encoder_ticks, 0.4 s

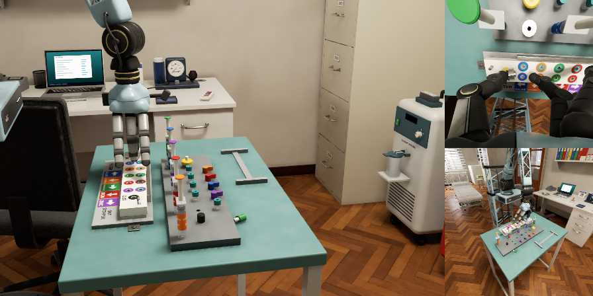R joints 4 21 -12 138 12 21 69, 471 -110 71, 1 0 -100, -11 -99 0, 42, tips 0 -34 176, 30 124 157, 0 31 178, -30 124 157. Torso joints 520. Camera 395 -1228 466, 25 91 -34, 96 -27 -1
2097,2288,1912,3619,2190,2290,2838,42,0,-34,176,30,124,157,0,31,178,-30,124,157,520

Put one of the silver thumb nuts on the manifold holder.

2111,2288,1911,3617,2189,2292,2824,42,0,-34,176,30,125,157,0,32,178,-30,125,157,520
